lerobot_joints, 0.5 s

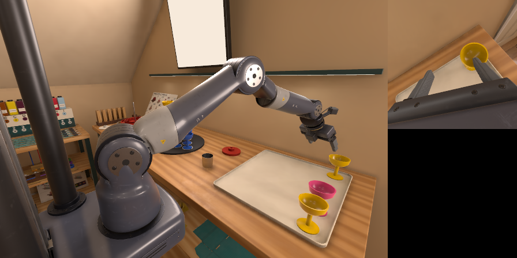R joints 18 69 38 1 33 -1, 810 -243 144, 62 -19 -76, -30 -95 0, 87. Torso joints 581. Base. Camera -67 -383 445, 64 70 -30, 73 -68 -2
{"j1.pos": 18.2, "j2.pos": 68.5, "j3.pos": 37.6, "j4.pos": 1.0, "j5.pos": 33.5, "j6.pos": -1.0, "grip.pos": 79, "t1.pos": 580.9, "forward.pos": 0.0, "left.pos": 0.0, "turn_left.pos": 0.0}

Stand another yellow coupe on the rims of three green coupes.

{"j1.pos": 22.0, "j2.pos": 79.6, "j3.pos": 17.6, "j4.pos": 1.5, "j5.pos": 41.8, "j6.pos": -2.3, "grip.pos": 79, "t1.pos": 581.0, "forward.pos": 0.0, "left.pos": 0.2, "turn_left.pos": 0.0}
